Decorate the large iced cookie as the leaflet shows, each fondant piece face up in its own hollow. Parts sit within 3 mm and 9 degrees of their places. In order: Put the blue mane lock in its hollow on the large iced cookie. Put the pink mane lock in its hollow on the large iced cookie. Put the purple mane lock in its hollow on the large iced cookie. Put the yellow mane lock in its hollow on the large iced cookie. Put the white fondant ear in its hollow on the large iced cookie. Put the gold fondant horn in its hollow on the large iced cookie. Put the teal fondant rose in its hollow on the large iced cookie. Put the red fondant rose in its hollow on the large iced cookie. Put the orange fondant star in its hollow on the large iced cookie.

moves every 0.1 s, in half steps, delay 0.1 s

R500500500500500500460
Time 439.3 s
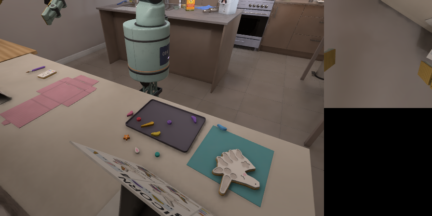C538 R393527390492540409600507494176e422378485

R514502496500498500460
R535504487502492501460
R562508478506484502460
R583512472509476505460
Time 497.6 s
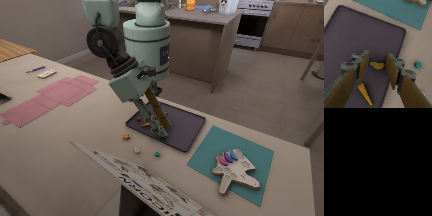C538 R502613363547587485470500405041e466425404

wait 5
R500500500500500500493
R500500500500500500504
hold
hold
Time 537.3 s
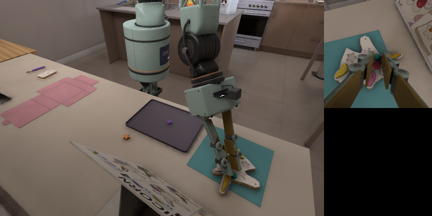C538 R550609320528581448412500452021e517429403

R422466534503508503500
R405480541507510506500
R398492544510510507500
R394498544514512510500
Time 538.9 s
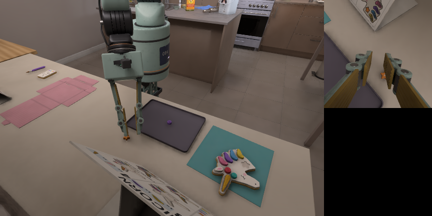C538 R474604354509585449401501484029e468415412

R486520506503504503500
hold
R500502500
hold
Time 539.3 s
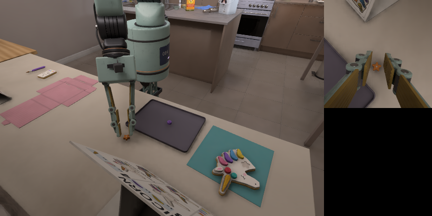C538 R469608356507586450401501487029e465418410

hold
R500508500
R501518498
R501524498500498500500
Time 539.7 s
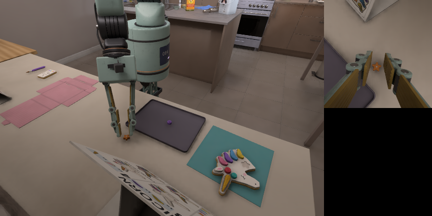C538 R469608356506586450401500488029e465418410

R500522500
R498516501
R500512500
R500506500
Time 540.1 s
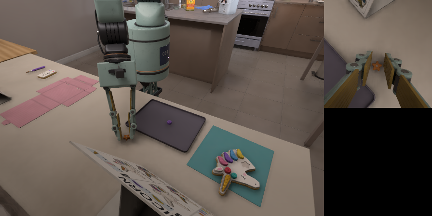C538 R469613356507586450401500487029e464422407

hold
R500500500500500500489
hold
hold
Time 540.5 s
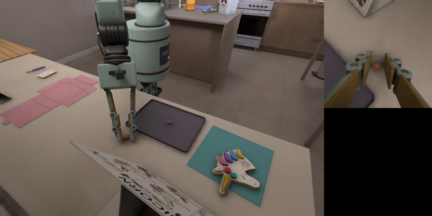C538 R469614356507586450401500487029e464423406

hold
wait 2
R500482500500500500493
R504464499500500500504
R532452490
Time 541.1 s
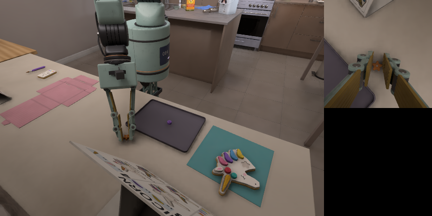C538 R469613355507586450401500487022e464422407

R564454479502498501500
R592466468502494501500
R606478466500494500500
R610490463498494499500
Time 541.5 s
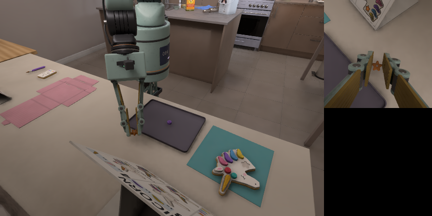C538 R480604352507587451401500485023e475414412

R612492465498494499500
R610492465498492499500
R610496463499492498500
R609498462499492498500
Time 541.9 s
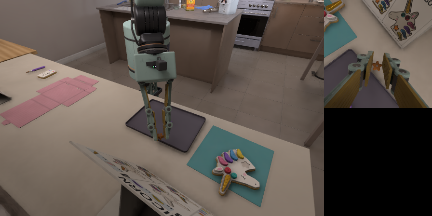C538 R503602345508587451402499481023e494413412

R610498465499494498500
R610498465499494498500
R610500463499494498500
R609502462499492498500
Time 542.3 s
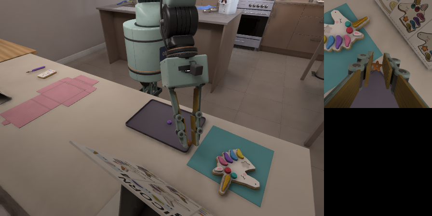C538 R525602337511587452403500477023e509415412

R609502462498492499500
R610504465496492499500
R607508466497494497500
R596512469499494498500
